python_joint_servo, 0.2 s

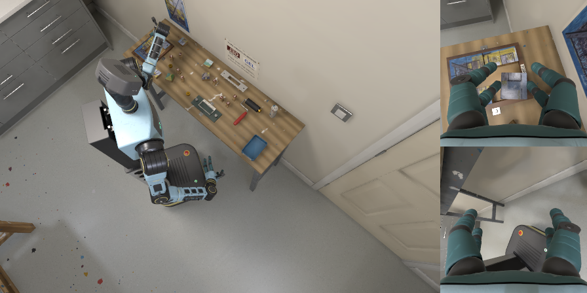R joints -20 12 5 72 85 -62 27, 301 -174 692, 33 77 -54, 36 -63 -69, 112, tips 19 -66 131, 19 66 131, -19 66 131, -19 -66 131. L joints -1 18 50 99 -18 -88 142, 250 693 932, -14 61 -78, 97 23 1, 53, tips 19 35 131, 19 -34 131, -19 -29 132, -19 30 132. Torso joints 785. Base. Camera 277 -616 2324, 6 32 -95, 94 -33 -5
right.servo_j([-0.354, 0.215, 0.083, 1.257, 1.490, -1.079, 0.474])
right.gripper.move(0.112)
right.move_thumb(0.019, -0.066, 0.131)
right.move_index(0.019, 0.066, 0.131)
right.move_middle(-0.019, 0.066, 0.131)
right.move_ring(-0.019, -0.066, 0.131)
left.servo_j([-0.024, 0.313, 0.872, 1.726, -0.321, -1.532, 2.478])
left.gripper.move(0.053)
left.move_thumb(0.019, 0.035, 0.131)
left.move_index(0.019, -0.034, 0.131)
left.move_middle(-0.019, -0.029, 0.132)
left.move_ring(-0.019, 0.030, 0.132)
torso.move(0.785)
base.move(0.000, 0.000, 0.000)

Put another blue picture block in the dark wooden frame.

right.servo_j([-0.352, 0.215, 0.083, 1.254, 1.490, -1.079, 0.473])
left.servo_j([0.079, 0.407, 0.873, 1.480, -0.410, -1.520, 2.633])
left.move_middle(-0.019, -0.016, 0.128)
left.move_ring(-0.019, 0.016, 0.129)
